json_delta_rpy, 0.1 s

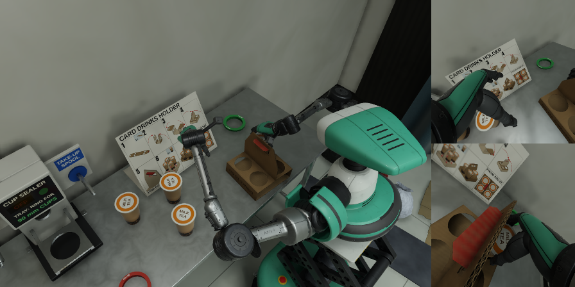R 460 -2 139, 4 -2 -100, 100 5 4, 83, tips 15 -3 125, 23 97 126, 6 94 127, -11 43 56, -22 42 51. L 533 290 298, -5 -34 -94, -98 17 0, 96, tips 14 11 123, 26 -111 122, 4 -117 124, -13 -115 118, -31 -109 99. Base. Camera -88 791 1233, 47 -44 -76, -68 -74 1

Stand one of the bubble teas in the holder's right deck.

{"right": {"position": {"x": -0.4, "y": 0.0, "z": -5.4}, "grip": 0.71}}
